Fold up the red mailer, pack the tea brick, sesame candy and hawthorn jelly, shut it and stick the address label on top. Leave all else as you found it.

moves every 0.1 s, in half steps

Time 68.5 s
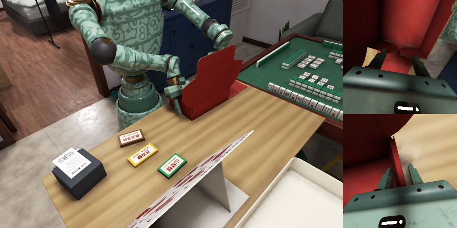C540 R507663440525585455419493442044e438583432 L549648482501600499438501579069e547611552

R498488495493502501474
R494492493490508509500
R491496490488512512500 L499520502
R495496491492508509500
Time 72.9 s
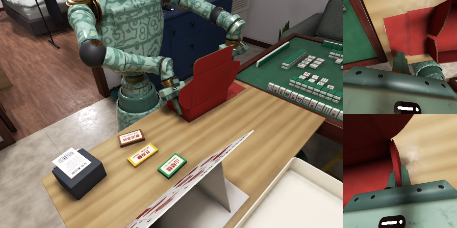C540 R504662437533585458422500438009e429582428 L566645499500600500406500467000e559601570

L531510509500466500500e501500507
L535516510500466500500
L538526514500466500500
L542552520501476498500
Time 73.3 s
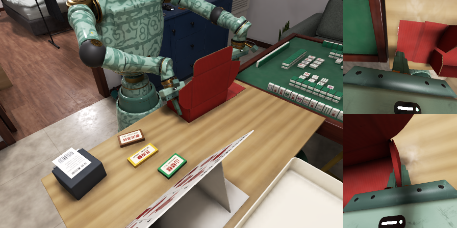C540 R504662436533585458422500438009e429582428 L574649501499600500418500443000e559602572

L542574524499486497500
L525570517
L508556508
L500538500
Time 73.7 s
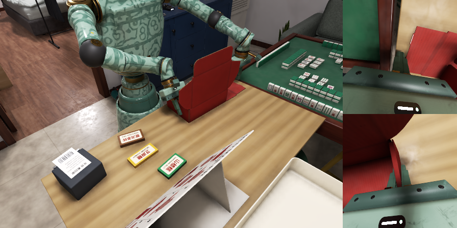C540 R504662437533585458422500438009e429582428 L580663505500600500422500438000e556607574

L500526500
L499512502
hold
hold
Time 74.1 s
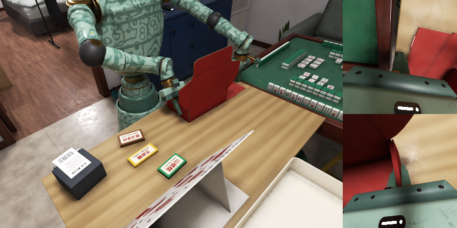C540 R504662437533585458422500438009e429582428 L580666505500600500422500438000e555609573

hold
R499498502
hold
R499498502
hold
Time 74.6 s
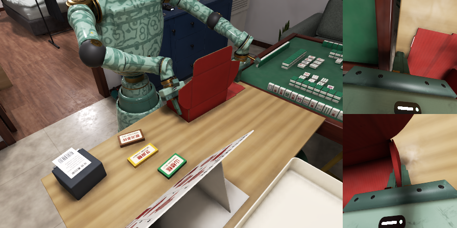C540 R503662437533585458422500438009e429582428 L580666505501600500422500438000e555609573

hold
R500498500
L496506498
L485504489
L474502478
L476502479
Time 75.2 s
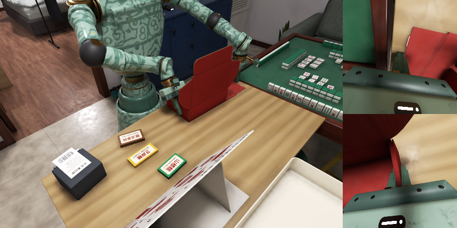C540 R504662437533585458422499438009e429582427 L577666503501600500422501438000e555609572

L486500487
L491492492495502507500
L491482492490502513500
L488474493485500520500
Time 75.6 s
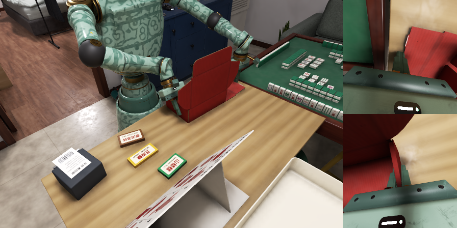C540 R503662436532585458421499438009e429582427 L576664502495600496421494438000e555609572

L484468491478500526500
L481466488476500531500
L478464484476500531500
L475464481476502531500
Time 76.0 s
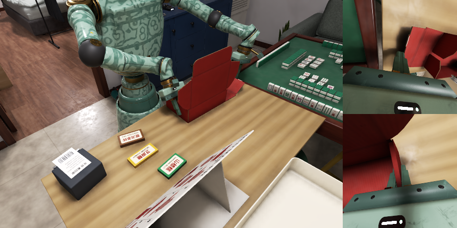C540 R503662436532585458421499438009e429582427 L574656500474595480426468441000e556607576

L474464480476502531500
L471460477477500529500
L467454475477500529510
L459448469481500525500
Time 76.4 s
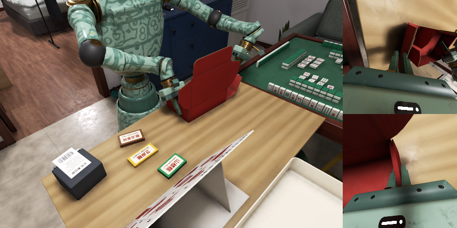C540 R503662437533585458421500438009e429582427 L567647495455582465435443449010e556607577

L450446464487500516525
L444456459497500501500e496502479
L443474456509500489525
L441492455514500482500
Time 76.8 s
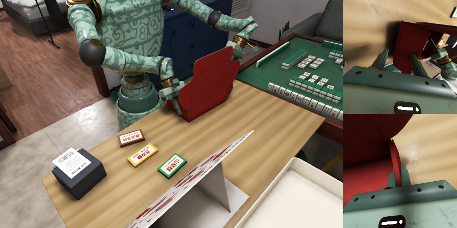C540 R503662437533585458421500438009e429582428 L555639485457584466434445448060e556607572

L445508460516500478509
L452522465517500479500
L459530469517500479500
L467538475518502477500
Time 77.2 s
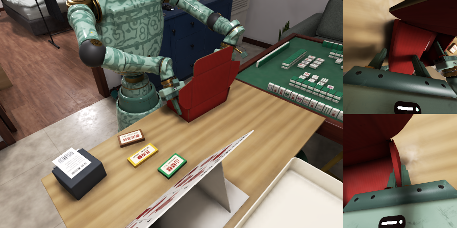C540 R503662437533585458422500438009e429582428 L545644477471593478427464442070e554606562

L475542483519502475496
L486544492519500475500
L494544498517500475484
L500540496509500469500
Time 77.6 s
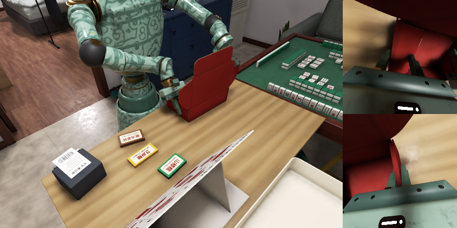C540 R503662437533585458422499438009e429582428 L543654475491599490422487439050e550606553

L504540495500500465494
R500498500501500498500 L508532492490498467500
L512524492480498470490
L518512494476500470500
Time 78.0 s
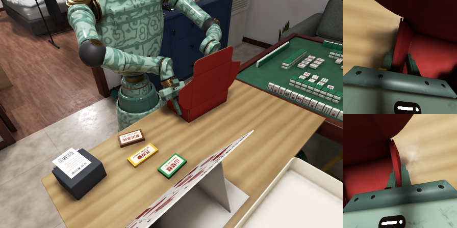C540 R503662437533585458422500438009e429582428 L545660473515597481421500438034e548610554

L518506494474500474495
L518502494480498476500
L517500496483496478494
L518500499486494477500
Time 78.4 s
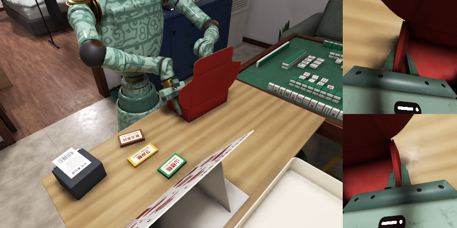C540 R504662437533585458421500438009e429582428 L548660472531589467422504437027e548614560

L519502501490492476490
L519502506501490477500
L518502510509486478500
hold
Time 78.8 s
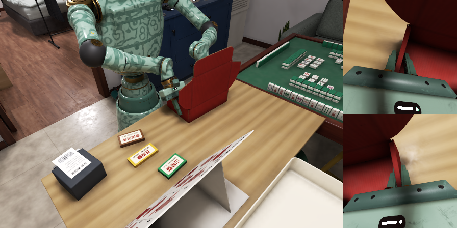C540 R504662437532585458421500438009e429582428 L550659473545584469427514433020e546616560

L509502504505494493500
L507508503
L506514502
L506522502
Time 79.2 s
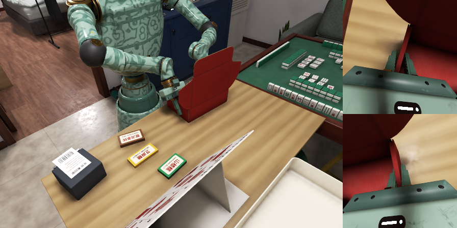C540 R504662437532585458421500439009e430582428 L551660473546583469428514432021e546616559

L505526504
L503526503
L503522503
L503520503
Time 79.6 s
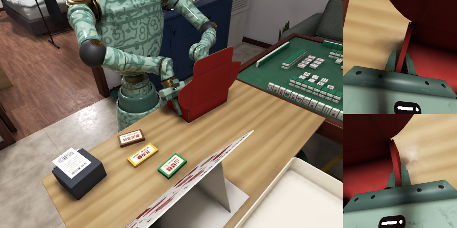C540 R503662437532585458421500439009e430582428 L551662473545584469427514433021e546616559

hold
hold
L503528503
L503536503
L503536503
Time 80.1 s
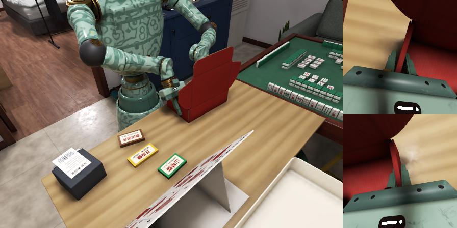C540 R503662437532585458421500439009e430582428 L551663473545584470427514433021e545617559

hold
hold
hold
R501496503500498500527 L504516502499496493510
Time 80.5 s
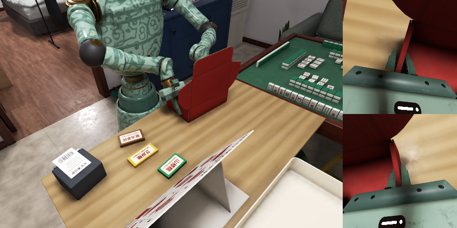C540 R503662437532585458421500439009e430582428 L551663473544585470427514433021e545617559

R501494503 L504500502499496493505
R497476507506498502500 L503496499494500500500
R491454511512498507500e493458491 L498494495489506506500
R484430517518498514500 L497494497487510510500
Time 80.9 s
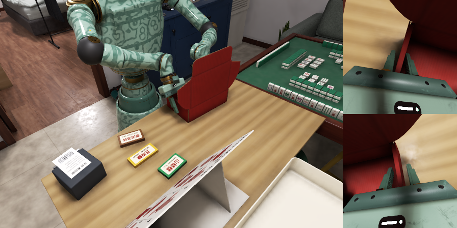C540 R502656438530587462422500438036e429578426 L551662472542585467426511434026e546616561

R479418519521496517505 L497494497488510512488
R463436510517486516500 L496494498492508509500
R448464495512474514506 L494496498493506506493
R442484484506468511500 L496498498497502503486
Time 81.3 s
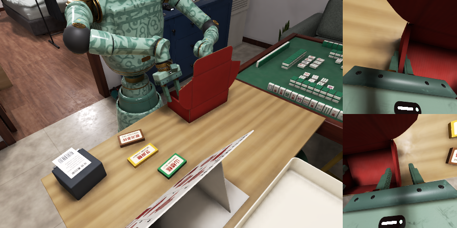C540 R495643440523594475429499430047e420567423 L550661472533585459421500438009e548615565

R441496481503466508505
R441502481501464507500
R441502481500464506506
R441500481500466506500 L500498500500498500500
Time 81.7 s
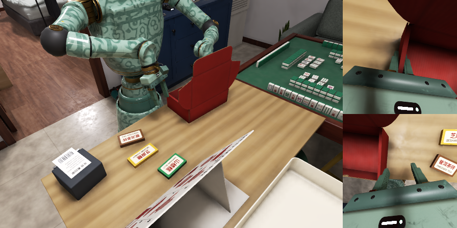C540 R482642435524596483451497413058e404567421 L550661472533585458421500438009e548615565

R441500481501466507505 L500500500500494500500
R441500480501464507500 L501500498500492500500
R441502480501464507506 L503500497500490500500
R441502481501466507500 L503498499500490500500
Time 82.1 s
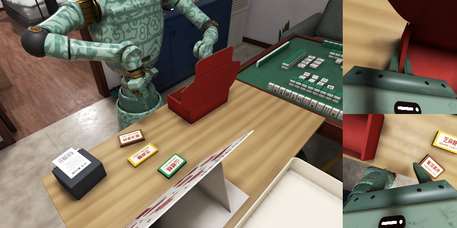C540 R469642431523597491476496403069e388568422 L550661471535585460425500434009e547616564

R439500481501466507505 L503498499500492500500
R439500481501464507500
R441500480501464507506
R441500480501466507500
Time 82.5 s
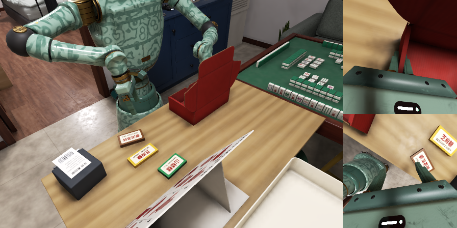C540 R455643427520598498503497400080e375568425 L551661471536585462427500431009e547616563

R439500481501466507505
R439500481500464506500 L499500502
R442500482500466506503
R454500485502472505500
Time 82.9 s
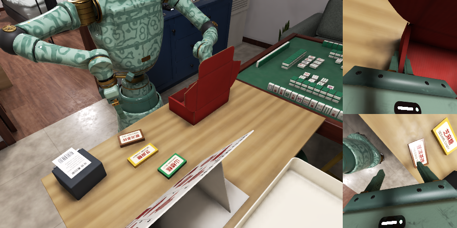C540 R442643422515599503529499404088e364569430 L551661471536585462427500431009e547616563

R466500488500480504500
R483500495499490502500
R494498500
hold
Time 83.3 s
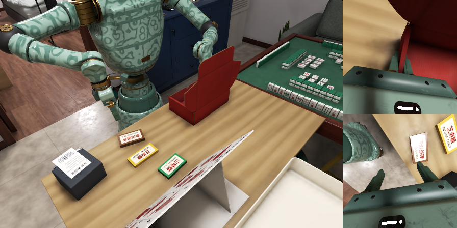C540 R437643421513599505538500408088e361569432 L551661471536585462427500431009e547616563

hold
hold
B503500500
B508500500
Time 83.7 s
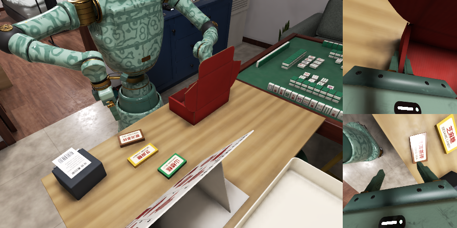C540 R438642420513599505538500408088e362569431 L551661471536585462427500431009e547616563

B514500500
B518499500
B521499500
B523499500
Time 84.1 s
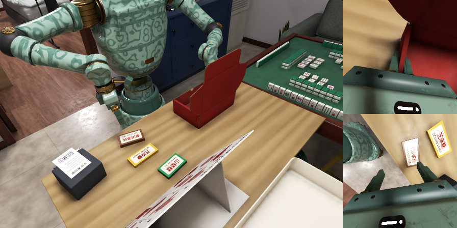C540 R443643414513599505538500408088e367569426 L557661464536585461427500432009e552616557

B524499499
B523499500
B520500500
B516500500
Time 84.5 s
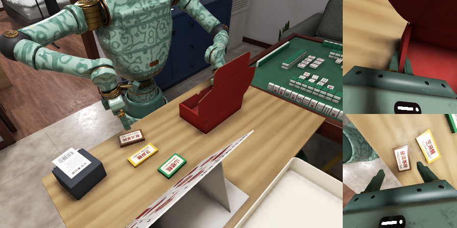C540 R450643406513599505538500408088e373569418 L563661457536585461427500432009e559616549

B512500500
B507500500
hold
hold
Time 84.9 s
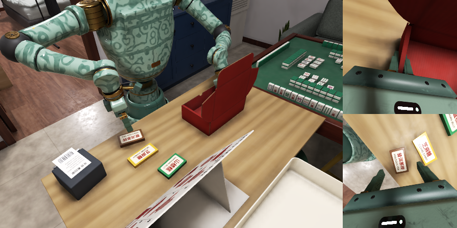C540 R451643405513599505538500408088e376569416 L565661455536585462427500432009e561616547

hold
hold
hold
R499510502500500500497 L499500502500500500527
